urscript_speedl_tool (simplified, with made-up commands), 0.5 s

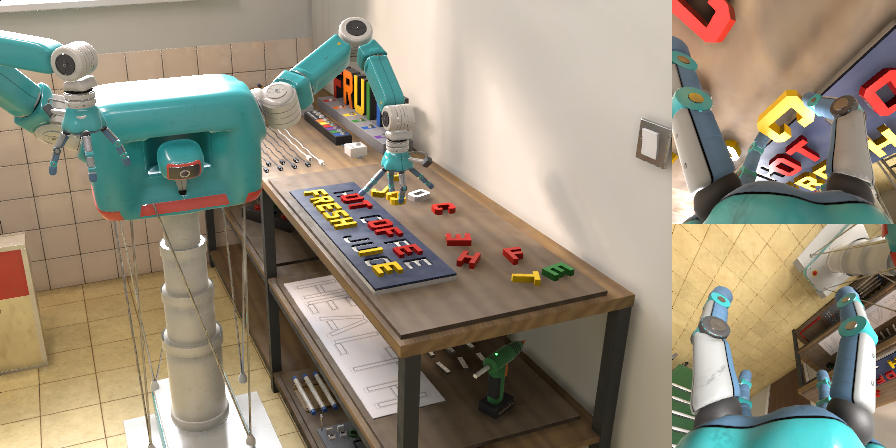R -511 521 1514, 0 100 0, 94 0 34, 126, tips 0 -73 123, 72 0 123, 0 72 123, -72 0 123. L 152 773 1967, 0 100 -1, 26 -1 -97, 55, tips 0 35 124, 99 0 106, 0 -34 124, -99 0 106. Base. Camera 844, -1 40 92, 100 2 0

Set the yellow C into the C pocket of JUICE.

right: speedl(in_tool([-0.002, 0.000, 0.000, 0.00, 0.00, 0.00]), a=5)
right: rq_move(0)
right: set_thumb([0.000, 0.000, 0.000])
right: set_index([0.000, 0.000, 0.000])
right: set_middle([0.000, 0.000, 0.000])
right: set_ring([0.000, 0.000, 0.000])
left: speedl(in_tool([0.000, 0.001, 0.000, 0.00, 0.00, 0.00]), a=5)
left: rq_move(174)
left: set_thumb([0.000, 0.000, 0.000])
left: set_index([0.000, 0.000, 0.000])
left: set_middle([0.000, 0.000, 0.000])
left: set_ring([0.000, 0.000, 0.000])
set_base([0.193, -0.001, 0.011])
